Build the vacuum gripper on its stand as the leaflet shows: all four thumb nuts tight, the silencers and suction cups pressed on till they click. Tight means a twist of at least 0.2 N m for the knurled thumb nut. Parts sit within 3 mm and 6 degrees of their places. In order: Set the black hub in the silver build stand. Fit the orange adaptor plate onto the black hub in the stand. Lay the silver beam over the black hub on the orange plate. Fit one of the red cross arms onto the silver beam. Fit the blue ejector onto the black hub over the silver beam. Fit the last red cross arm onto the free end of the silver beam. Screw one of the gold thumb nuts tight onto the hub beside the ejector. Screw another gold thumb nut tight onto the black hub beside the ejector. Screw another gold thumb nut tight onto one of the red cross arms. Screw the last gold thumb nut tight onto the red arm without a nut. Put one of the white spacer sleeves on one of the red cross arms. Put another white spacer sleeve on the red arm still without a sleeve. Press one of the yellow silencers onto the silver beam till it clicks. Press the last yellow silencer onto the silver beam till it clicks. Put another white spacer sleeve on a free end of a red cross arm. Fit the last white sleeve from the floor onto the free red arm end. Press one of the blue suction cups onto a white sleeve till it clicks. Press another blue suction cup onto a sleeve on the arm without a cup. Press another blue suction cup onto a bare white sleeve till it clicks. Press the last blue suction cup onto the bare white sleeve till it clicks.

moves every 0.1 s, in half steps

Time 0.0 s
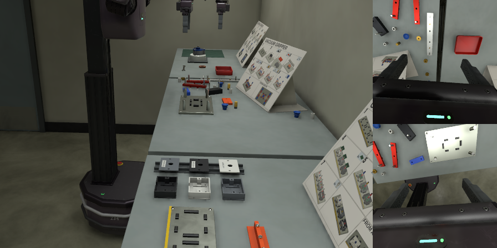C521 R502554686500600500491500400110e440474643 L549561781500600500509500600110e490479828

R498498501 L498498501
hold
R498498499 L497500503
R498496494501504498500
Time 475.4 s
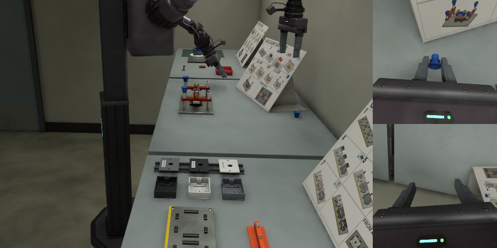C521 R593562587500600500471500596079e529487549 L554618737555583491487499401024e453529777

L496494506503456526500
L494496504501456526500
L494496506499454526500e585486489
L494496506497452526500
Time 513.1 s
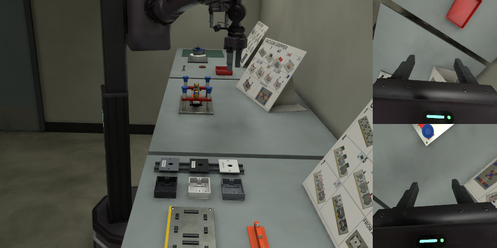C521 R550584626500600501552499585068e516505561 L547562787501600500592500540080e472485790

R505496480e492494497
R500496494498500498503e500494502
hold
R500498500500500500500
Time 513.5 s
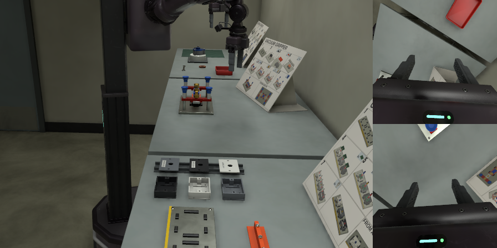C521 R551583623501600500552499585071e515505560 L547562787501600500592500540080e472485790

R498500500
hold
hold
R498498500
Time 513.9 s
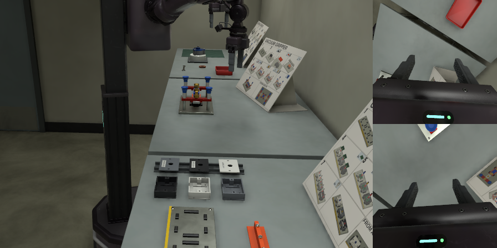C521 R551583623500600500552500585071e515505560 L547562787501600500592500540080e472485790

hold
hold
hold
hold
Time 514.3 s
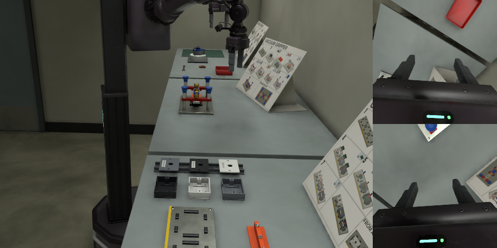C521 R551583623500600500552500585071e515505560 L547562787501600500592500540080e472485790

R498498500
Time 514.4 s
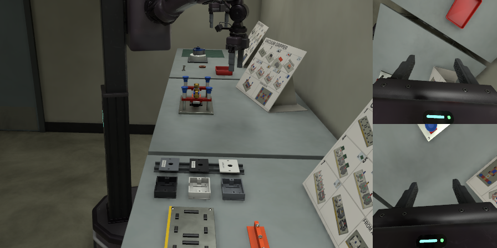C521 R551583623500600500552500585071e515505560 L547562787501600500592500540080e472485790

hold
hold
hold
hold
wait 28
done
